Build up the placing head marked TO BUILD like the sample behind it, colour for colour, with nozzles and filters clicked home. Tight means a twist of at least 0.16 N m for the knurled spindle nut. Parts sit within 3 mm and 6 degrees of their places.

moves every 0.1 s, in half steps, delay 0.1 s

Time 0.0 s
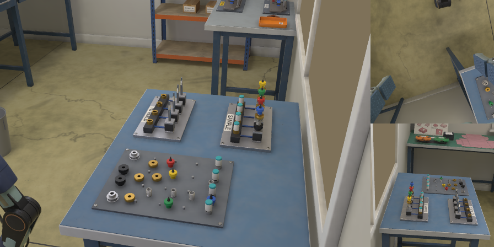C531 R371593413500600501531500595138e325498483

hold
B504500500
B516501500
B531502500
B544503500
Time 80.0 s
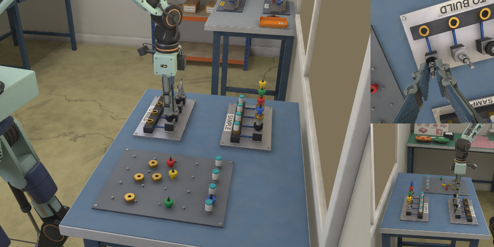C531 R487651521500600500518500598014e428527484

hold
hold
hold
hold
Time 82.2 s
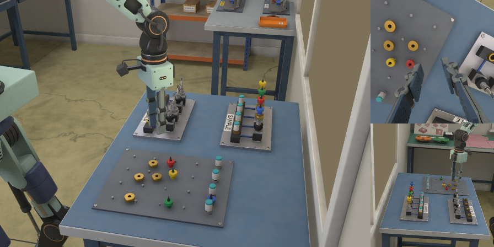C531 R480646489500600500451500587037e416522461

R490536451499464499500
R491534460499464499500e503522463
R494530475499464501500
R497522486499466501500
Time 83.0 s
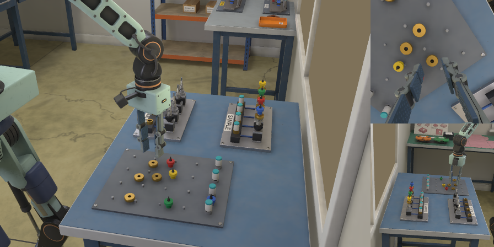C531 R477657476500600500418500557037e416528450

hold
R500506500
R500514500
R501526501
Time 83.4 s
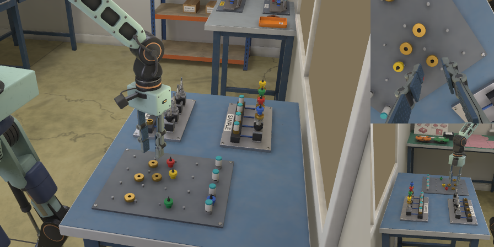C531 R477658476500600500418500557037e417529450

R501534501
R500534500
R500528500
R499520499
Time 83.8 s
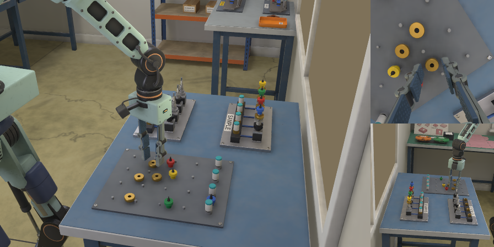C531 R477664476500600500418500557037e420532450

R500512500
R500506500
hold
hold
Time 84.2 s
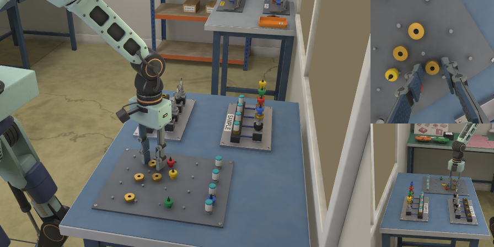C531 R477667476500600500418500557037e422534450

hold
R500500500500500500482
hold
hold
hold
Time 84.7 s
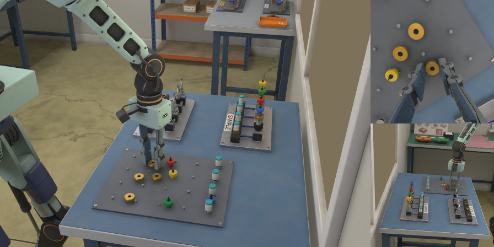C531 R477667476500600500418500557026e422534450

hold
hold
R500498500500500500490
hold
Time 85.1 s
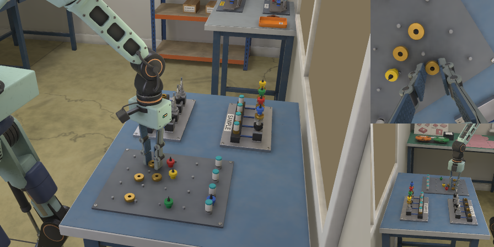C531 R477667476500600500418500557026e422534450

R500500500
hold
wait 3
R500478500
R501452504500494500500
